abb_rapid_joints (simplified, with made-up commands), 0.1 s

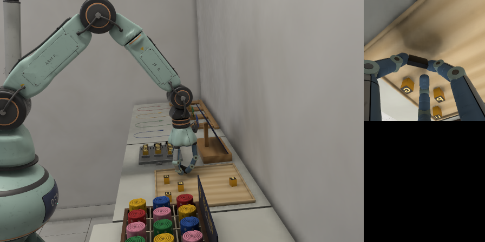R joints -8 36 101 -2 34 74, 483 75 840, 0 0 -100, 43 -90 0, 30, tips 0 -35 146, 8 7 148, -20 12 147. Torso joints 268. Base. Camera 404 -1138 1326, 6 96 -25, 99 -8 -6
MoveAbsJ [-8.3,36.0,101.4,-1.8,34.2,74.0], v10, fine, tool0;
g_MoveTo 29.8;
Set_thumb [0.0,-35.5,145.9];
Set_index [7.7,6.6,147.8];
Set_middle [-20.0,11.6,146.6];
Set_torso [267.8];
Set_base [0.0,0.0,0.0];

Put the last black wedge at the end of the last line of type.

MoveAbsJ [-10.9,33.2,102.4,-2.4,36.0,73.7], v200, fine, tool0;
g_MoveTo 15.2;
Set_thumb [0.0,-25.6,142.9];
Set_index [3.8,-6.0,143.0];
Set_middle [-20.0,11.7,146.6];
Set_base [-0.1,0.2,0.0];
